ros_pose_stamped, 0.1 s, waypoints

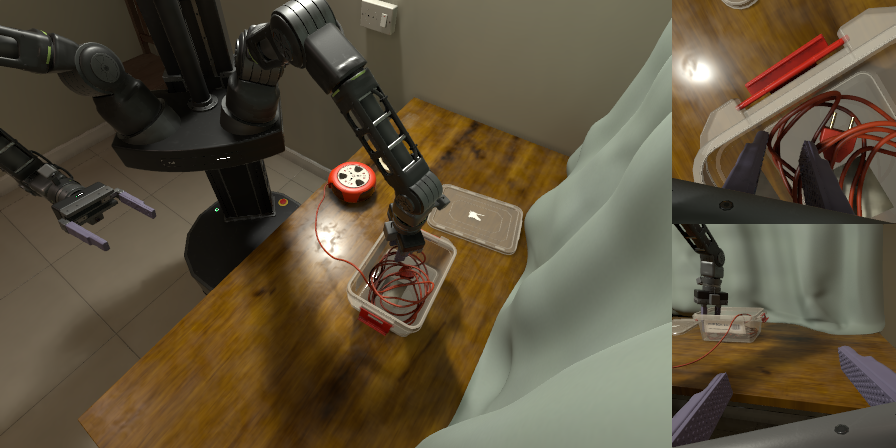R 410 -127 158, 57 81 -12, 81 -54 23, 110. L 486 484 42, -14 4 -99, 99 6 -13, 34. Camera 895 267 742, -59 9 -80, 15 99 0
right_pose: {position: {x: 0.4095, y: -0.1269, z: 0.1579}, orientation: {x: -0.619, y: -0.421, z: -0.621, w: 0.235}}
right_gripper: {position: 0.1100}
left_pose: {position: {x: 0.4863, y: 0.4838, z: 0.0424}, orientation: {x: -0.684, y: -0.726, z: 0.032, w: 0.064}}
left_gripper: {position: 0.0339}

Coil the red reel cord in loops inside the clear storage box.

right_pose: {position: {x: 0.4093, y: -0.1269, z: 0.1580}, orientation: {x: -0.617, y: -0.423, z: -0.620, w: 0.236}}
left_pose: {position: {x: 0.4881, y: 0.4837, z: 0.0184}, orientation: {x: -0.684, y: -0.725, z: 0.040, w: 0.065}}
